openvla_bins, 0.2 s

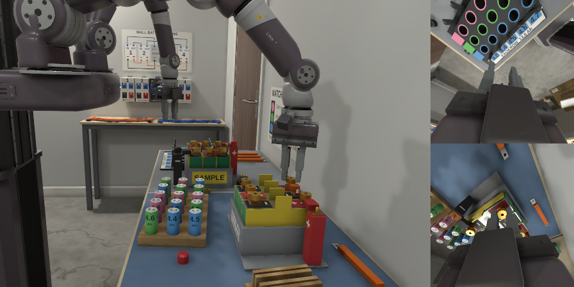R 174 72 704, -4 98 21, 94 10 -31, 19. L -188 -111 1278, -3 98 21, -76 12 -64, 34. Base. Camera 349, 3 -98 -21

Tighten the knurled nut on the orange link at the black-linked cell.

128 128 128 125 212 146 0 128 128 128 128 128 128 92 128 128 128
